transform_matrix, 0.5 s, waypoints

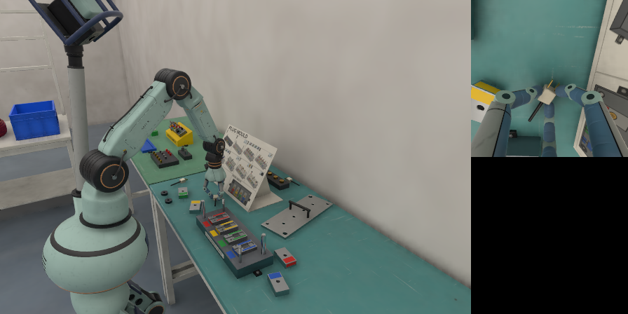R 437 145 22, 0 0 -100, 88 -47 0, 25, tips 0 -21 146, 17 10 146, -18 10 146. Base. Camera -96 -1035 765, 44 81 -39, 88 -48 -2
matrix: 0.469 0.883 -0.002 0.437 0.883 -0.469 -0.004 0.145 -0.004 0.000 -1.000 0.022; gripper: 0.025; thumb: 0.000 -0.021 0.146; index: 0.017 0.010 0.146; middle: -0.018 0.010 0.146
base: 0.000 0.000 0.000

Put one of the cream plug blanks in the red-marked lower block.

matrix: 0.544 0.839 0.002 0.430 0.839 -0.544 -0.002 0.127 -0.001 0.003 -1.000 0.122; gripper: 0.010; thumb: 0.000 -0.009 0.141; index: 0.002 0.001 0.138; middle: -0.003 0.002 0.138
